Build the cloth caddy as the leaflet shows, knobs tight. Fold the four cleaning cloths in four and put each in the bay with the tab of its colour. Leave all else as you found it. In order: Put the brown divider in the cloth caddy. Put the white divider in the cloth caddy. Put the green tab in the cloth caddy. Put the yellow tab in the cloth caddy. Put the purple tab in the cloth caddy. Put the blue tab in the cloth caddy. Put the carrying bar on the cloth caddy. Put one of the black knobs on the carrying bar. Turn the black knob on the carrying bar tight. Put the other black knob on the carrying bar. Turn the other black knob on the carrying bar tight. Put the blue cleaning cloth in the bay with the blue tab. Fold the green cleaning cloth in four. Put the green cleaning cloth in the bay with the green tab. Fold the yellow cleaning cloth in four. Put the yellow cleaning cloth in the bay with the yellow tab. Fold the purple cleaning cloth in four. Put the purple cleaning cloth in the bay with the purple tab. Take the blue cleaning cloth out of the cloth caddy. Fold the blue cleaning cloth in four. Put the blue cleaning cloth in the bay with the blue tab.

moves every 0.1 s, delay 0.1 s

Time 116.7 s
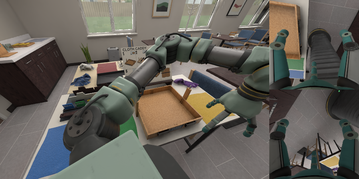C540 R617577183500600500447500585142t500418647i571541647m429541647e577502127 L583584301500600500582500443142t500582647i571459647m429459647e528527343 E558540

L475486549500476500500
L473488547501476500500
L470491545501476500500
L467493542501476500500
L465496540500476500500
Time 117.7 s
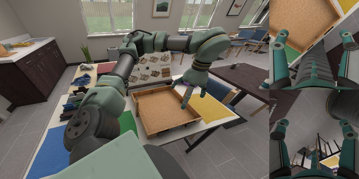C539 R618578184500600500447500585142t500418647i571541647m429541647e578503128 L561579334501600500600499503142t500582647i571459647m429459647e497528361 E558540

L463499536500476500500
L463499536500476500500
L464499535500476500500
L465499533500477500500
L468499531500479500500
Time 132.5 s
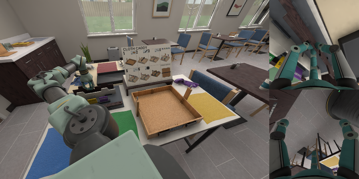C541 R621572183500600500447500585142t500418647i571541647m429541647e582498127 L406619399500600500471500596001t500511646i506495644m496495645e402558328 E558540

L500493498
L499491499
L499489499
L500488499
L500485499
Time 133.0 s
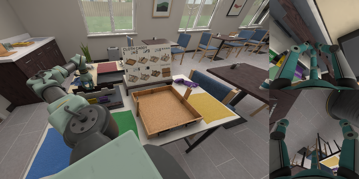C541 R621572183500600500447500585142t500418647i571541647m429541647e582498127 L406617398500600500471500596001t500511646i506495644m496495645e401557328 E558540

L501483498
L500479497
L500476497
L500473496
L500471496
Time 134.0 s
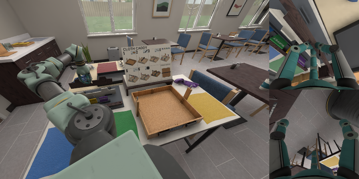C541 R621572183500600500447500585142t500418647i571541647m429541647e582498127 L406600397500600500471500596001t500511646i506495644m496495645e401548327 E558540

L500482497
L500488498
hold
hold
hold
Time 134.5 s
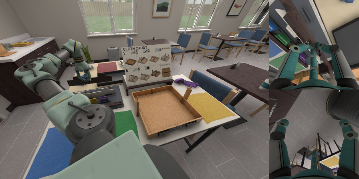C541 R621572183500600500447500585142t500418647i571541647m429541647e582498127 L406595397500600500471500596001t500511646i506495644m496495645e401545327 E558540

hold
L504498494
L508497488
L515496480
L519495474
L525494468
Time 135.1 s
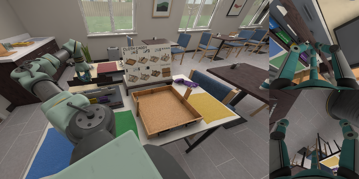C541 R621572183500600500447500584142t500418647i571541647m429541647e582498127 L409595394500600500471500596001t500511646i506495644m496495645e399545325 E558540

L528493464e487505478
L531493461e488506479
L532493460e489507480
L532493460e490506481
L533493461e492507485
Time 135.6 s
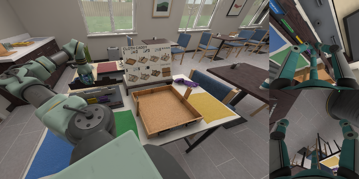C540 R622576181500600500447500585142t500418647i571541647m429541647e581501125 L424596379499600501472499596001t500511646i506495644m496495645e396551316 E558540

L534494464
L537495469
L541496475
L545497481499501499500
L548498487
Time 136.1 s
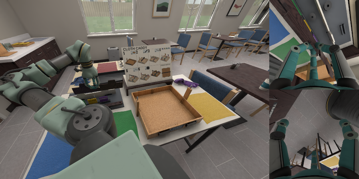C539 R619577185500600500447500585142t500418647i571541647m429541647e579502129 L434596371500600500472499596001t500511646i506495644m496495645e391554318 E558540

L549498490
L549499491500501500500e517507531
L550499491500502500500e521509532
L550499491
L550498492
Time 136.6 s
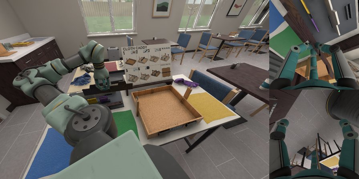C539 R619577185500600500447500585142t500418647i571541647m429541647e579502129 L453596367500600500474500596000t500507644i506498644m497497644e398556329 E558540

L550499494500502500500t500478485m528517473
L550499497500503500500
L550500501500505500500t500503503i501498503m499500502
L549500504500506499500t500501503i500498503m500501502
L549500507500507499500t500499502
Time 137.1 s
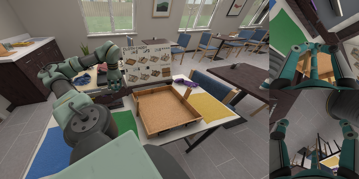C539 R619577185500600500447500585142t500418647i571541647m429541647e579502129 L472596367499600500478500598000t500510646i508497646m495497647e409556343 E558540

L549500508500508499500t500495500i496501501
L550501509500508500500t500494497i494503497m507504496
L540501507500507500500t500495497i494503497m507504496
L526500505
Lt500495498
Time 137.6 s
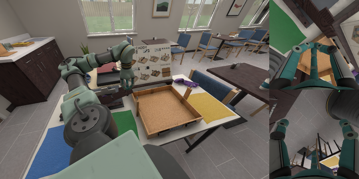C539 R619577185500600500447500585142t500418647i571541647m429541647e579502128 L489597370499600500487500599000t500508647i507497647m495496647e423555354 E558540

hold
hold
hold
Lm506504497
Lt500496498m505504497
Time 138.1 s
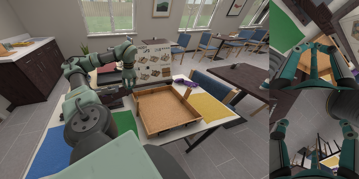C539 R618577184500600500447500585142t500418647i571541647m429541647e579502128 L489597370500600500488500599000t500508647i507497647m495496647e423554354 E558540

L496500500499500499500t500500499i499500498m501502498
L492500501498499498500t500508499i506496499m493497499
L487502503495498497500t500513499i511493499m487493499
L482503504493497496500t500512500i511493501m487493500
L478504506491496495500i508495501
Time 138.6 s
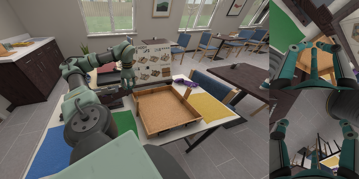C539 R618577184500600500447500585142t500418647i571541647m429541647e578502128 L487597371502600496486504599020t500519646i516491646m485491646e420555352 E558540

L475505507489495493500
L473505508488495493500i501499500
L472506509488495492500
L471506509488495493500
L471506509488495492500
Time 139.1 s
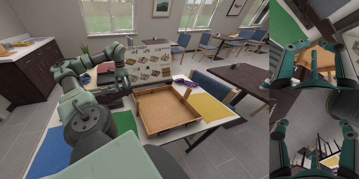C541 R621572183500600500447500584142t500418647i571541647m429541647e582498127 L479595372512598482481520596028t500522647i519489647m481489647e415551344 E558540

L471506508488495493500
L471506508488495492500
L471506508488495493500
L471506508488495493500
L471506508488495493500e497503495
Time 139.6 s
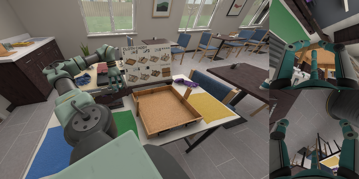C541 R621572183500600500447500585142t500418647i571541647m429541647e582498127 L470598375522592469478536591028t500522647i519489647m481489647e412551341 E558540

L471506508488495493500
L472507508488494492500
L475508507489495493500
L480510505492496494500
L487512502
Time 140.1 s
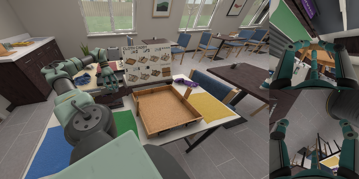C541 R617578185500600500448500585142t500418647i571541647m429541647e577504129 L458607381533583455477553582028t500522647i519489647m481489647e408558344 E558540

L493513500497499498500
L497512498
L499508498
hold
hold
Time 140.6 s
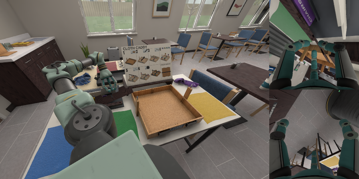C541 R617578185500600500448500585142t500418647i571541647m429541647e577504129 L456611381535581453478556580028t500522647i519489647m481489647e409558344 E558540

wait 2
L500501498
L501503497
L502506496
L503509495
L503511494
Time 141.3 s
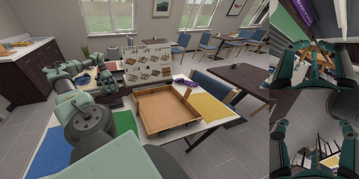C541 R617578185500600500448500585142t500418647i571541647m429541647e577504129 L456613381535581453478556580028t500522647i519489647m481489647e408559344 E558540

L504512494
L505513493
L506513492
L505512491
L505510491
